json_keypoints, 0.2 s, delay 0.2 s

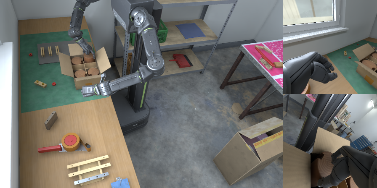R 308 -140 161, -2 1 -100, -64 77 2, 52, tips 14 0 104, 17 35 53, 1 93 106, -9 32 50, -18 32 45. L 474 322 302, -19 -54 -82, -94 34 0, 7, tips 17 -29 105, 18 -49 105, 3 -49 105, -11 -50 102, -23 -57 92. Base. Camera 730 1180 1336, -39 -52 -76, -87 48 12
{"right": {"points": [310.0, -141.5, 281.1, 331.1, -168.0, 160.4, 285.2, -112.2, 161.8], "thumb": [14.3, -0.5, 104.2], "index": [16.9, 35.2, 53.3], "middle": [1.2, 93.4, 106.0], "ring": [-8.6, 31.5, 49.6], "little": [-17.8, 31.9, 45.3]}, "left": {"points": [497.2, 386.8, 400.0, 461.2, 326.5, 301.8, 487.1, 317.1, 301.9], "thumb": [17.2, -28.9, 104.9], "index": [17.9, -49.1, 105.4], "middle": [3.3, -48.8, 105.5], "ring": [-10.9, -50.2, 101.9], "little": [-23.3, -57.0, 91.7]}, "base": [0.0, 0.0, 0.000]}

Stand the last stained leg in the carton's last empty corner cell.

{"right": {"points": [309.7, -141.3, 239.3, 326.6, -162.0, 118.9, 290.3, -117.8, 119.8], "thumb": [13.1, 17.5, 103.8], "index": [16.9, 34.6, 53.8], "middle": [2.6, 75.2, 108.0], "ring": [-8.3, 31.0, 49.6], "little": [-17.0, 31.3, 45.7]}, "left": {"points": [497.1, 387.0, 399.9, 460.8, 326.8, 301.7, 487.3, 317.2, 301.8], "thumb": [17.2, -28.8, 104.9], "middle": [3.2, -49.1, 105.4], "ring": [-10.9, -50.0, 101.8], "little": [-23.3, -56.9, 91.7]}, "base": [-0.2, 0.1, 0.000]}
